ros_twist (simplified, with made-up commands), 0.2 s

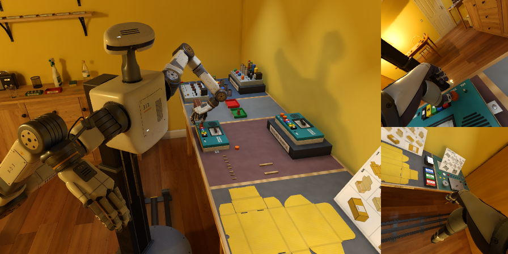R 327 -505 421, 0 0 -100, 100 0 0, 96, tips 15 -12 123, 21 106 124, 4 106 125, -13 107 122, -28 104 102. L 60 545 82, -16 -10 -98, 81 55 -19, 32, tips 16 -24 124, 23 -70 125, 7 -71 125, -10 -40 66, -22 -39 59. Base. Camera 731 -830 891, -41 78 -48, 90 44 -5

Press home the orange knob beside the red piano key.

right_twist: {linear: {x: 0.004, y: -0.021, z: -0.021}, angular: {x: 0.02, y: 0.00, z: 0.00}}
right_gripper: {position: 0.096}
right_thumb: {thumb_x: 0.000, thumb_y: 0.000, thumb_z: 0.000}
right_index: {index_x: 0.000, index_y: 0.000, index_z: 0.000}
right_middle: {middle_x: 0.000, middle_y: 0.000, middle_z: 0.000}
right_ring: {ring_x: 0.000, ring_y: 0.000, ring_z: 0.000}
right_little: {little_x: 0.000, little_y: 0.000, little_z: 0.000}
left_twist: {linear: {x: -0.002, y: 0.002, z: -0.028}, angular: {x: 0.00, y: 0.00, z: 0.00}}
left_gripper: {position: 0.032}
left_thumb: {thumb_x: 0.000, thumb_y: 0.000, thumb_z: 0.000}
left_index: {index_x: 0.000, index_y: 0.000, index_z: 0.000}
left_middle: {middle_x: 0.000, middle_y: 0.000, middle_z: 0.000}
left_ring: {ring_x: 0.000, ring_y: 0.000, ring_z: 0.000}
left_little: {little_x: 0.000, little_y: 0.000, little_z: 0.000}
cmd_vel: {linear: {x: 0.000, y: 0.000}, angular: {z: 0.00}}
